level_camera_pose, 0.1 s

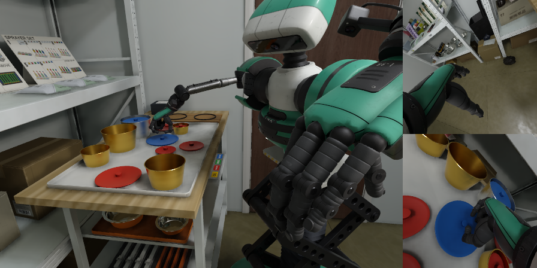R -203 377 1122, -2 100 1, -99 -2 11, 15, tips 17 26 106, 17 68 108, 7 43 74, -10 40 66, -21 40 59. L 122 145 214, 0 100 0, 96 0 29, 96, tips 15 12 123, 21 -106 124, 4 -106 125, -13 -107 122, -28 -104 102. Base. Camera 414, -1 32 95, 100 4 0
R449594530498600501401498511015t500500500i500500500m500500500r500500500l500500500 L530536303500600500596500529096t500500500i500500500m500500500r500500500l500500500 B500500500

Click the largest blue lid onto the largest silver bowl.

R449595530498600501401498511015r500500499
